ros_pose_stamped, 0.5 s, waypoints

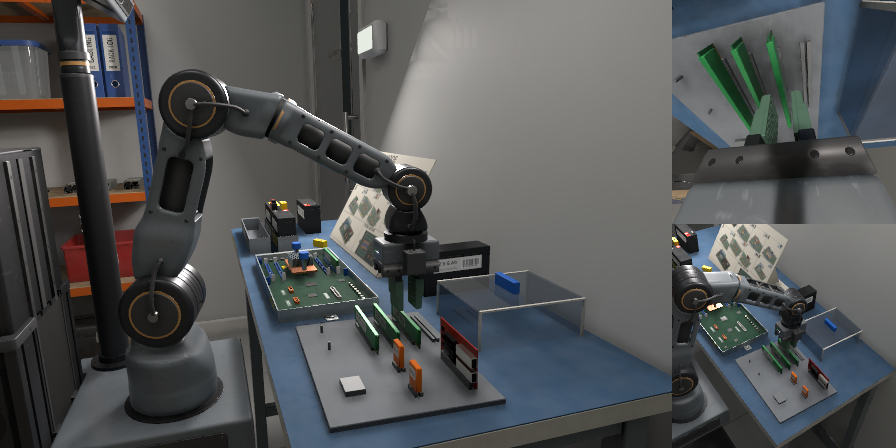R 445 -70 66, -1 -1 -100, 100 -3 -1, 20. Base. Camera 152 -783 362, 24 95 -21, 97 -25 -3
pose: {position: {x: 0.4452, y: -0.0702, z: 0.0662}, orientation: {x: -0.718, y: -0.696, z: 0.004, w: 0.000}}
gripper: {position: 0.0202}
base: {forward: 0.0000, left: 0.0000, turn_left: 0.000}

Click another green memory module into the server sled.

pose: {position: {x: 0.4439, y: -0.0699, z: 0.0405}, orientation: {x: -0.718, y: -0.696, z: -0.001, w: -0.002}}
